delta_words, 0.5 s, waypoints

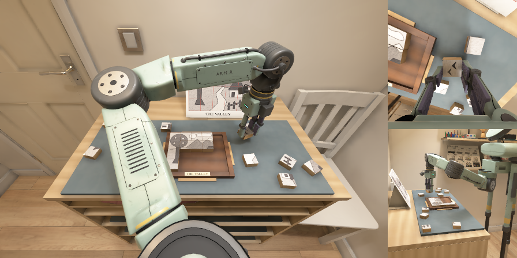R 192 387 383, 0 100 0, 91 0 41, 39. Base. Head 0 45. Camera 467, 0 70 71, 100 0 0

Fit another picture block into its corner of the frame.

R left 80 away 4 ccw 56 close 8 B500500500 E500500
